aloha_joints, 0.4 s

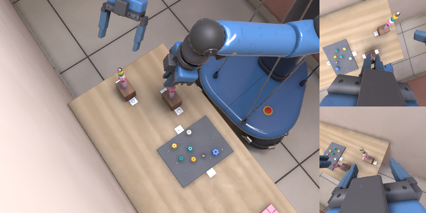R joints 15 6 107 27 -79 -37, 587 -249 194, 62 30 -72, 43 -90 0, 94. L joints -30 23 90 2 -92 -6, 558 -72 176, 28 -20 -94, -59 -81 -1, 14. Torso joints 806. Base. Camera 795 181 1002, -19 -25 -95, -76 66 -2
[-0.531, 0.396, 1.563, 0.030, -1.612, -0.098, 0.15, 0.262, 0.105, 1.873, 0.473, -1.374, -0.651, 1.00, 0.806, 0.000, 0.000, 0.000]

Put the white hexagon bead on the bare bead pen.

[-0.530, 0.375, 1.502, 0.030, -1.529, -0.101, 0.00, 0.263, 0.105, 1.873, 0.474, -1.374, -0.651, 1.00, 0.806, 0.000, 0.000, 0.000]
